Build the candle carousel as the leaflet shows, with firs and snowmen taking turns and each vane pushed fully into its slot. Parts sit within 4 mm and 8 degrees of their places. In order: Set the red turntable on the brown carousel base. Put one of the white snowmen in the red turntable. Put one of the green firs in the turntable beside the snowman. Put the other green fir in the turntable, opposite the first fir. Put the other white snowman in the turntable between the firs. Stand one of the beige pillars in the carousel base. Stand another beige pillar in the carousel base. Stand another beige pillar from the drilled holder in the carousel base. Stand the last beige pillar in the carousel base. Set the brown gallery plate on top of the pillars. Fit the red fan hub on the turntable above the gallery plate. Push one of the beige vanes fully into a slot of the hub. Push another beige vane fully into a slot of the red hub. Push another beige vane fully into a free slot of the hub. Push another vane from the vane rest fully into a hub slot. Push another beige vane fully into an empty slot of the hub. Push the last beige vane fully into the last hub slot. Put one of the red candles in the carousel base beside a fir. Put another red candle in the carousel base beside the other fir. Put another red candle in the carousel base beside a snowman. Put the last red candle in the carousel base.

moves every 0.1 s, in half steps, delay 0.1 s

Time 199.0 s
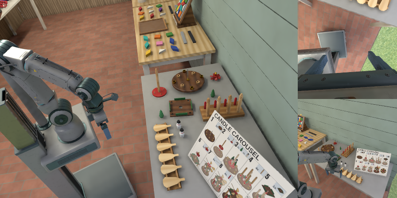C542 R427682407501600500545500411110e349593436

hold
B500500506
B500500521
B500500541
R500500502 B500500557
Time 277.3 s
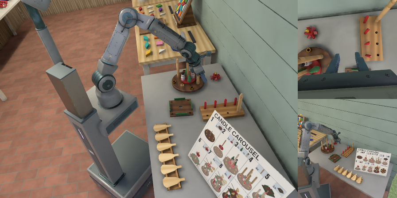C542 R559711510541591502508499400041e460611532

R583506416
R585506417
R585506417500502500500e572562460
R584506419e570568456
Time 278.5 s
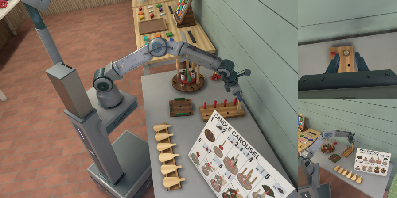C542 R598723475541591501505499400041e495646508

R520546500
R510524502
R504508502
hold
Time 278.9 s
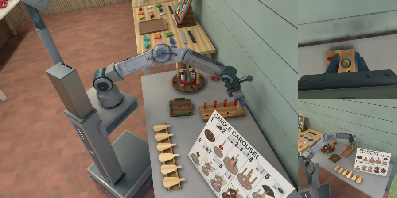C542 R602731475541591501505499400041e498655506

hold
R500500500500500500460
hold
hold
hold
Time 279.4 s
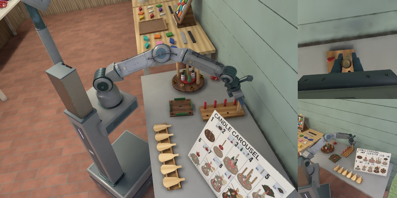C542 R602731476542591501505499400018e498655506

R500496500
R500484500
R500470500
R497454503
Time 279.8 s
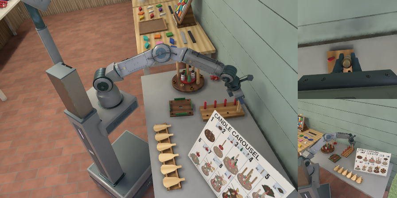C542 R602729476542591501505499400018e498654506

R490444509
R476430524500498500500
R459424543e463428545
R444430558500496500500e451418557
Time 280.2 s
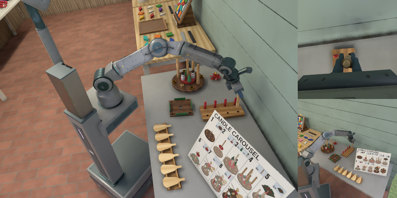C542 R599717479542591501506499400018e495647508

R433446569
R425462572499496502500
R419476574
R419488576499496502500
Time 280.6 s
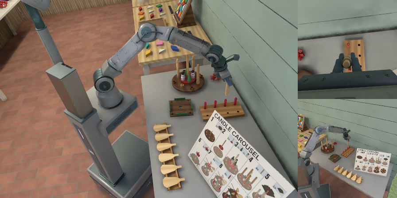C542 R585707492542591502508499400018e483630520

R418500577
R418508577502496501500
R419514576e436458537
R419518574499498502500
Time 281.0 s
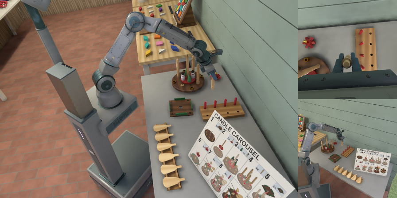C542 R568707508542591504510499401018e469617528

R419524576499498502500
R419526574499496502500
R418526571
R420526572500498500500
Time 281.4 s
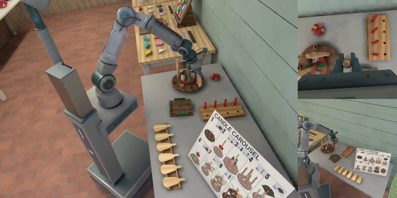C542 R552712523542591504512499401018e456610535

R420528572500498500500
R421530570
R424528567500498500500
R441522555
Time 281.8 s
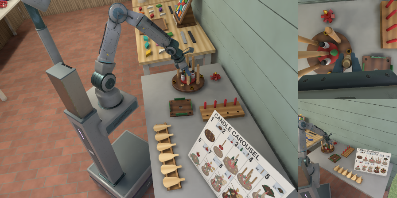C542 R535718538542591504513499401018e446606539

R461516535502498501500
R481510518
hold
hold
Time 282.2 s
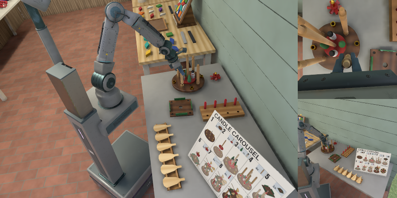C542 R528721545542591505514499401018e441605540

hold
R500508500
R500516500
R500520500
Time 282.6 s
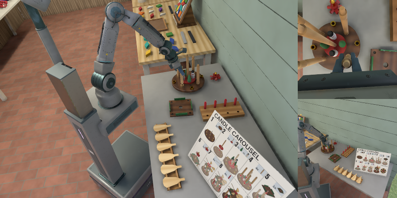C542 R528722545542591506514500401018e441605540

R500518500
R500518500
R500516500
R500510500
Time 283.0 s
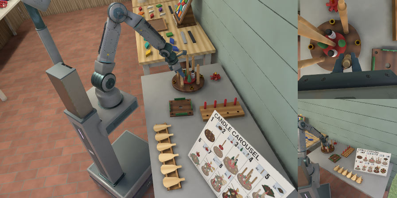C542 R528726545542591505514499401018e445606540

hold
hold
hold
R500502500500500500520
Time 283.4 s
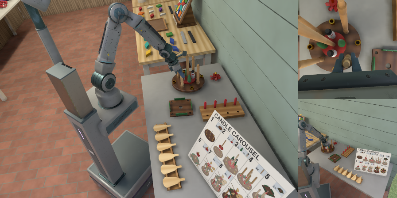C542 R528726545542591505514499401018e445606540

hold
hold
hold
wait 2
R492486499
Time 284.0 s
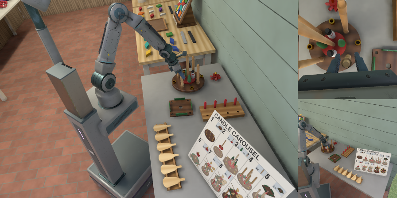C542 R528726545542591505514499401038e446606540

R485474495499500502500
R466482487498504510500e467492516
R455504474498508519492e480500522
R456526450496510529500
